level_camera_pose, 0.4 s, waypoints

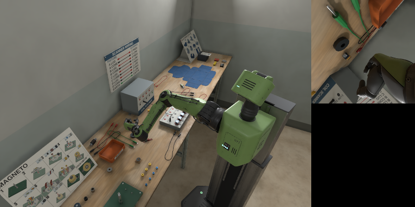R -179 944 1052, 9 4 100, -96 28 8, 13, tips 17 27 106, 17 67 108, 6 43 74, -10 40 66. Base. Camera 1059, -1 61 79, 100 1 0
R455736513509504600404528508013t500500500i500500500m500500500r500500500 B500500500

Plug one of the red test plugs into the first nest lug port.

R436738524527535590404509526013r500500499
